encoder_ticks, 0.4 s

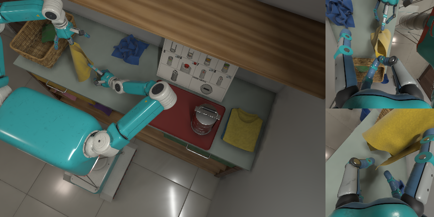R joints 100 53 -112 124 130 13 49, 390 6 124, 16 88 -44, 98 -18 0, 34, tips 0 -24 123, 96 0 108, 0 24 123, -90 0 114. L joints 131 46 -87 85 -49 97 -65, 405 82 375, -1 0 -100, -67 -74 0, 0, tips 0 2 122, 79 0 121, 0 -6 123, -75 0 122. Torso joints 380. Base. Camera -44 -583 1330, 31 14 -94, 40 -92 0
3181,2645,775,3462,3530,2191,2607,34,0,-24,123,96,0,108,0,24,123,-90,0,114,3536,2566,1062,3013,1491,3155,1308,0,0,2,122,79,0,121,0,-6,123,-75,0,122,380,0,0,2048

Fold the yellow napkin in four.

3154,2624,801,3432,3515,2189,2613,34,0,-24,123,96,0,108,0,23,123,-94,0,110,3536,2566,1062,3012,1491,3155,1309,0,0,-22,101,80,0,120,0,30,89,-76,0,122,380,0,0,2048
